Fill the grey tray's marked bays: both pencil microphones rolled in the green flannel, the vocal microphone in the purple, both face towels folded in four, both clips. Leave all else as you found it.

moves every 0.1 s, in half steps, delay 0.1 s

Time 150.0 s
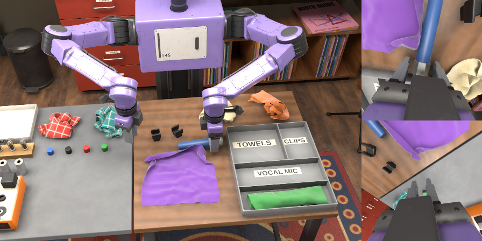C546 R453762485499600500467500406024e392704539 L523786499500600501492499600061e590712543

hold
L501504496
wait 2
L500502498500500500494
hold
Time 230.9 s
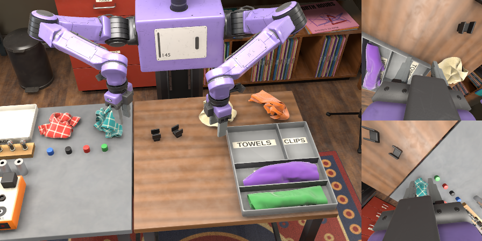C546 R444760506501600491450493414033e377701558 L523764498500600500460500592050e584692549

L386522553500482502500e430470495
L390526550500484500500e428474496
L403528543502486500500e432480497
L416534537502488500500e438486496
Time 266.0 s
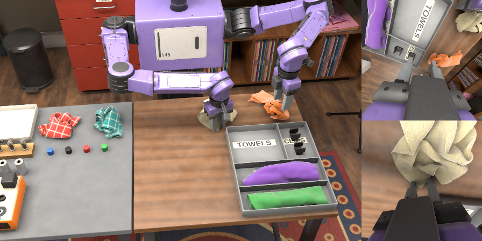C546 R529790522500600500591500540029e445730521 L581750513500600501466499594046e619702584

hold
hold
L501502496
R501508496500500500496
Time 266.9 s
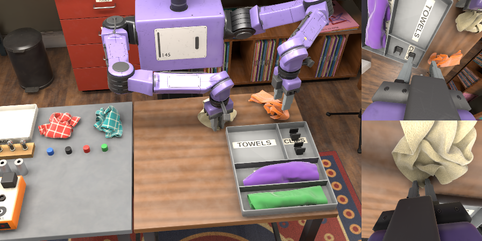C546 R528790522500600500591500540016e445730521 L581750513500600501466499594046e619702584

hold
hold
R501508496500500500496
hold
hold
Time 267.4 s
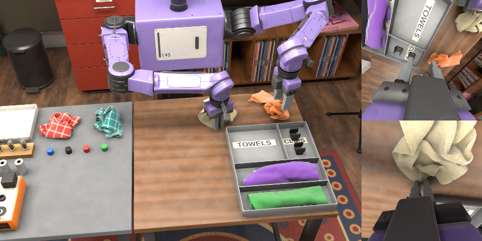C546 R529790522500600500591500540012e445730521 L581750513500600501466499594046e619702584

hold
R501508496500500498497
hold
hold
hold
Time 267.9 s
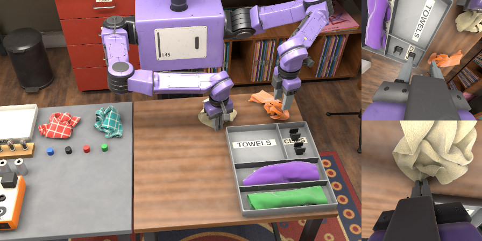C546 R528790522500600500591500540007e445730521 L581750513500600501466499594046e619702584

R502510498500500500497
hold
R502508498500500500505
hold
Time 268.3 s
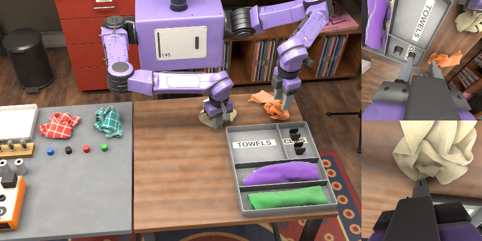C546 R529790522500600500591500540003e445730521 L581750513500600501466499594046e619702584

R501508496502500500497
R501508496
hold
hold
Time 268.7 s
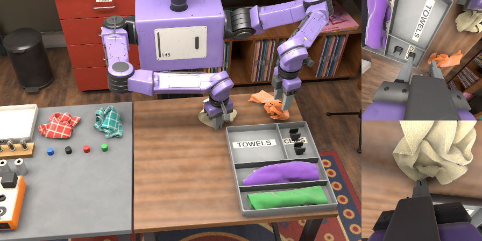C546 R529790522500600501591500540002e445730521 L581750513500600501466499594046e619702584

hold
R501510496500500500504
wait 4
R500494498498500500500 L499502496500498500500
R498476498496498499500 L497498495
R496446497494496497500 L493496495500496500500
R494422497492496497500e486448502 L491492495498494500500
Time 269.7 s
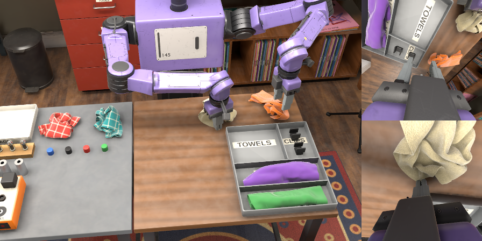C546 R528788522500600500591500541002e445729521 L581750512500600501465499594046e619702584

R490408499489494494500 L488490496498492500500
R490404497487492494500 L486492496498492500500
R487406494487488492500 L486494496497494504500
R483410492487484492500e465448507 L486494496497496506500
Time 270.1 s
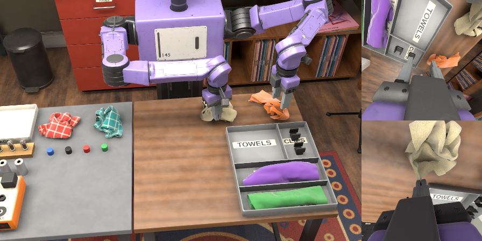C546 R527774522503600494590500544002e441720522 L579748512500600500462500592046e618701584

R476412487484480488500e451456507 L486494496495496509500
R470412484482476485500e441468506 L484494498495496509500
R462412481478472483500e430474507 L482496500492496511500
R459410478476470483500e426482508 L482496502492496511500
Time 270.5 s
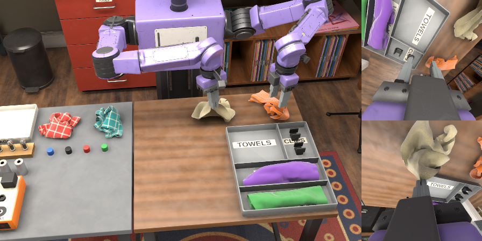C546 R523758520511598485585499553002e434714522 L577746512496600497459501591046e619701585

R455412476474470480500 L481496504492494513500
R455412474474470480500 L479498503492494515500
R457412474476470481500 L477498503492494515500
R457414474478470483500e434504513 L475500503492494515500
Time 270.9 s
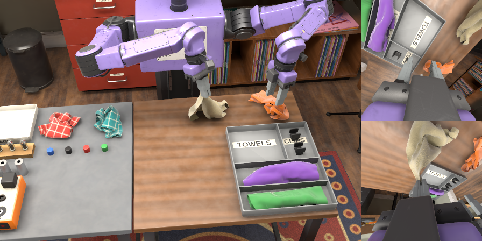C546 R517744517524594476575498566002e421713524 L574745513490599493457502590046e620704587

R457414474482470481500 L471500502492494517500
R457416472487470480500 L469500502490492517500
R458414468489470480500 L464502501489492519500
R456414464489470480500e454516514 L458500500489492521500
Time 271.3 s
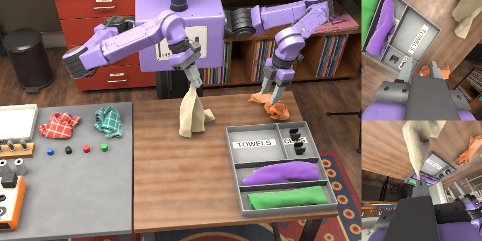C546 R509727513541586470561499580002e410716525 L569745514480597486453503588046e622707590

R455414462489470480500 L454500500487492522500
R455416458491470481500e462506515 L450500499487490522500
R456418456491470481500e457488522 L446500499487490522500
R458420456491470481500e458478525 L443500500489490523500
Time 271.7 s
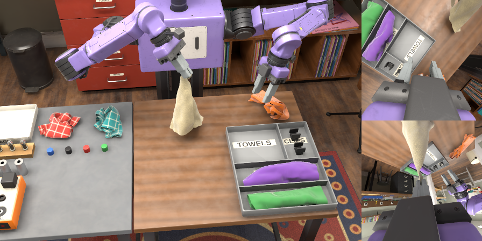C546 R501712507555579473545498589002e403720527 L562744515469593477448504585046e624711593

R461424456491470481500e467486520 L441500502489490523500
R465428457491472481500 L441498502487490522500
R469434458493470481500 L435500501487490524500
R474438456494470481500 L431500501487492524500
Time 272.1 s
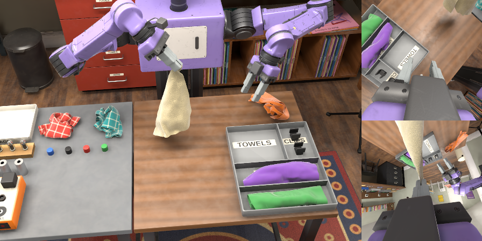C546 R494699500568571480529499596002e399718530 L552744516460586469443503582046e625714595

R476442456497468479500 L423502502485492524500
R478444457496468481500 L419502501485492524500
R481454461496472483500 L425502502487492522500
R488466470498478488500 L441504502490494517500
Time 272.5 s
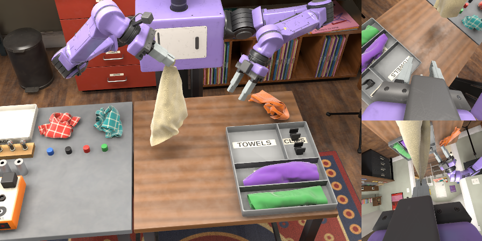C546 R490689494577563490513499599002e402718528 L541743516451578461439502579046e625715595

R494482481499486492500 L464504501494496511500
hold
R499500494
hold
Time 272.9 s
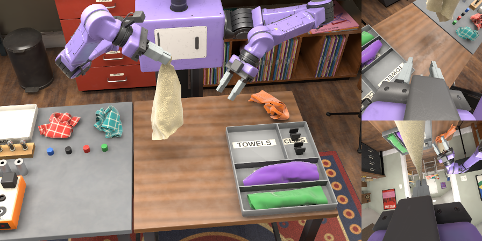C546 R488683490582557499501500600002e405717527 L532744517446571454436500576046e625714594

hold
hold
hold
hold
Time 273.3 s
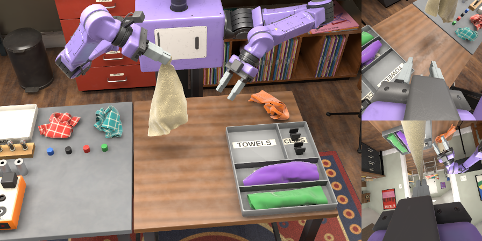C546 R488683490582557500500500600002e405717527 L532744517446570454436500576046e625714594

hold
hold
hold
hold
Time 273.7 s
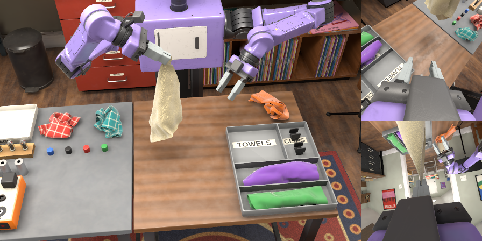C546 R488683490582557500501500600002e405717527 L532744517446570454436500576046e625714594

hold
hold
hold
hold
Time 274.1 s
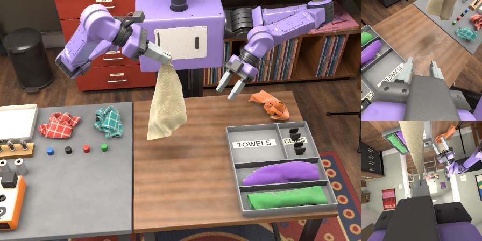C546 R488683490582557500501500600002e405717527 L532744517446570454436500576046e625714594

hold
hold
hold
hold
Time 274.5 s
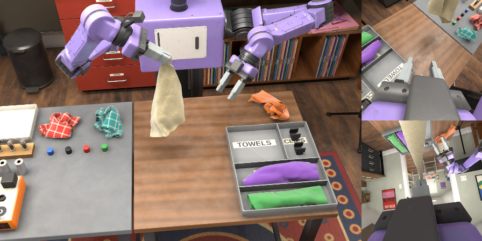C546 R488683490582557500501500600002e405717527 L532744517446570454436500576046e625714594

hold
hold
hold
hold
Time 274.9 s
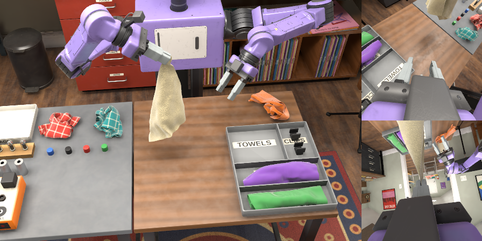C546 R488683490582557500501500600002e405717527 L532744517446570454436500576046e625714594

hold
hold
hold
hold
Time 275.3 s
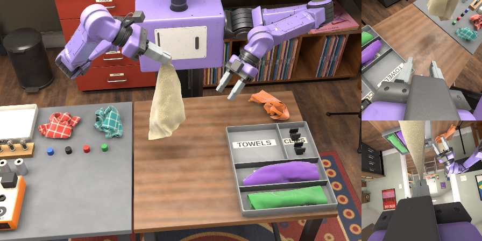C546 R488683490582557500501500600002e405717527 L532744517446570454436500576046e625714594

hold
hold
hold
hold
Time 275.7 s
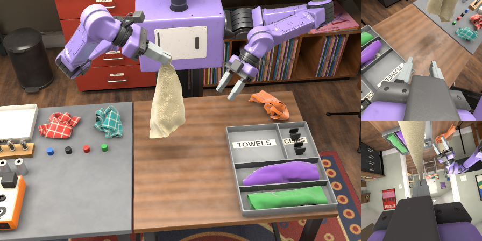C546 R488683490582557500501500600002e405717527 L532744517446570454436500576046e625714594

hold
hold
hold
hold
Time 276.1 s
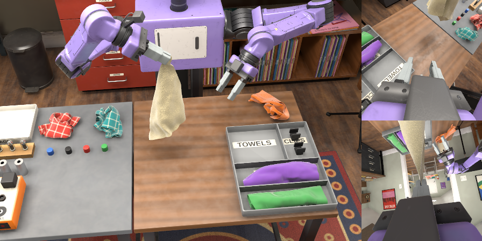C546 R488683490582557500501500600002e405717527 L532744517446570454436500576046e625714594

hold
hold
hold
hold
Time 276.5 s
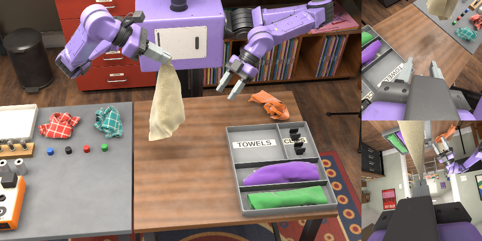C546 R488683490582557500501500600002e405717527 L532744517446570454436500576046e625714594

hold
hold
hold
hold
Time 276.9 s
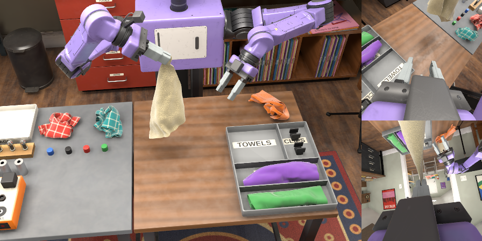C546 R488683490582557500501500600002e405717527 L532744517446570454436500576046e625714594

R501502494 L497500492500498500500
R501502492500502500500 L496498487498496502500
R504502488500504500500 L491494479496492501500
R504502486500508500500 L485492474495488503497
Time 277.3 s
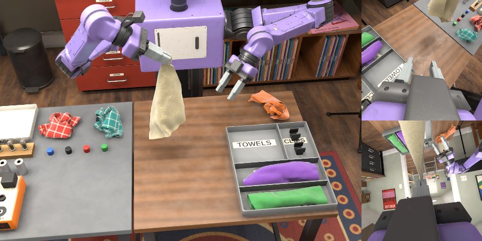C546 R488683489582557499501500600002e405717527 L532743516446570453435500576046e625713594

R504502482500510500500 L478488467493482505500
R503502480500512500500 L475486460491478507500
R503504476500512500500 L472484456489476509500e482464481
R505504476500512500500 L472482454489474509497
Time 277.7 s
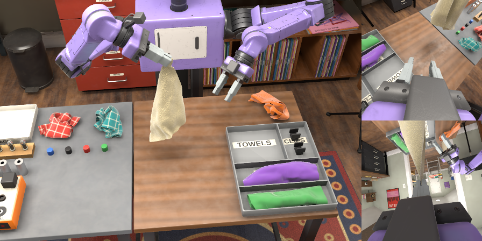C546 R489683487582557494507500600002e405716527 L528741511450566445427501568043e623708590

R505504475500514500500 L470482452488472511500
R505502475500514500500e498498502 L468484453488472511497
R505502476500514500500 L467486457487472508500
R505502478500512500500 L467488461487474508500
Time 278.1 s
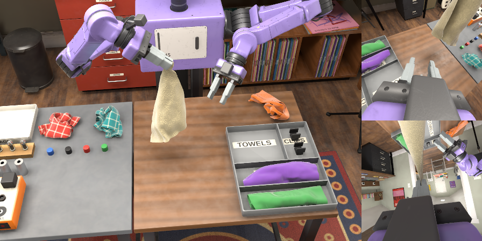C546 R490684483581558488515500599002e406716527 L523737503456560433417501556037e618699585

R505502480500512500500 L470490466487474508500
R504502482500510500500 L470494470489476509497
R502502484500510500500 L469498474487478508496
R502502486500508500500 L469502476485478506500
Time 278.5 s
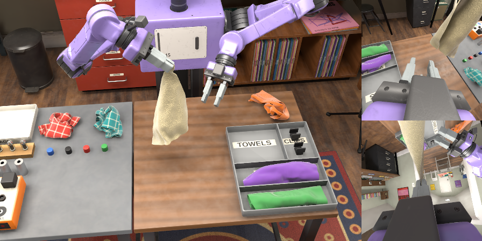C546 R490684481580558483521500598002e407716527 L518736498464553423410501543033e610691579

R502502486500508500500 L467506477483478506500
R504502486500508500500 L464508479481478506500
R504502486500508500500 L462510481481478507500
R504502488500508500500 L462512481481480507500
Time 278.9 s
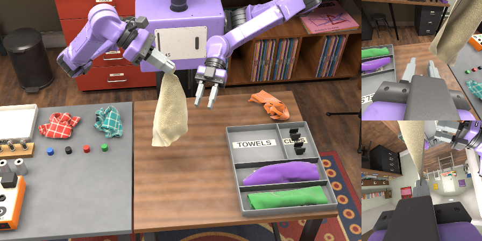C546 R491684479579558479526500597002e407715527 L512736495473544414405502531033e601686571

R504502488500506500500 L464512483481480507497
R503502490500506500500 L468514484483482506496
R503502490 L472512486485484504500
R503502492500504500500 L475510489487486504500
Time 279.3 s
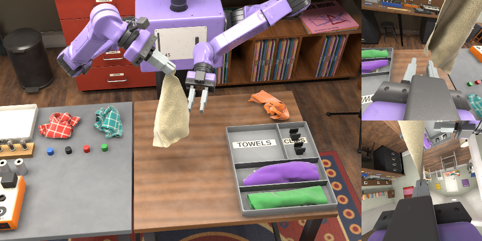C546 R491684478578558476529500596002e407715527 L506738492482534408402501519029e589683562

R503502492 L481510491490488503500
R501502494500504500500 L487508494
L493506495496496501500
R501502496
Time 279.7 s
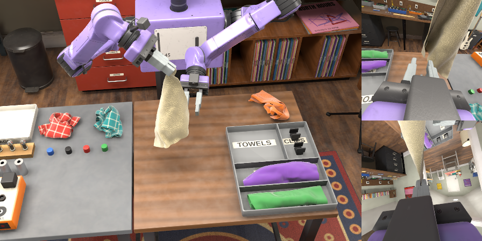C546 R491684477578558475531500595002e407715527 L503739491487528405401501513029e580681557

R503502496500500500500
hold
R501502496
hold
L501502496e503496505
L499502492e503498505
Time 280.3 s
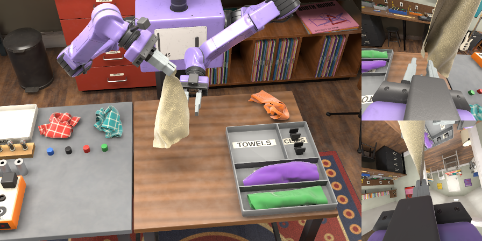C546 R492684477577558474531500595002e407715527 L503739491488527405401500513029e579681557

L498502486
L497504479500498500500
L496502473
L494502471
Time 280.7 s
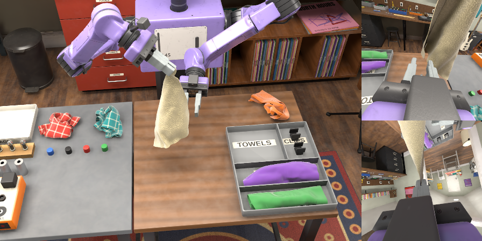C546 R492684477577558474531500595002e407715527 L503739490488527405401500513029e579682556

L494502469500498500500
L496504469
L498504471500496500500
L500506472
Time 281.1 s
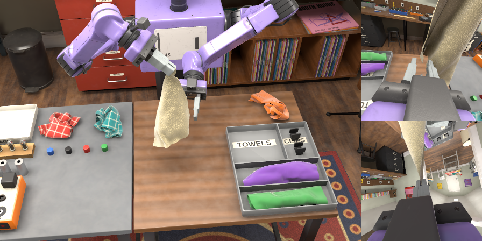C546 R491684477577558474531500595002e407715527 L501739485489527404401500511029e578683554

L500506472500496500500
L502506472498496500500
L502506474
L501506480498496502500
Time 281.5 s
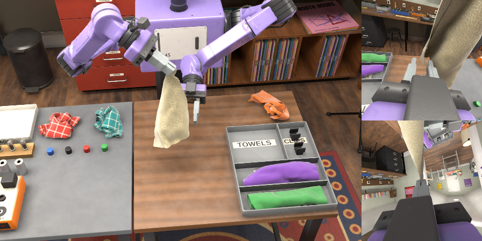C546 R491684477577558474531500595002e407715527 L501739481491527404400500509029e576684552

L500506486
hold
hold
hold
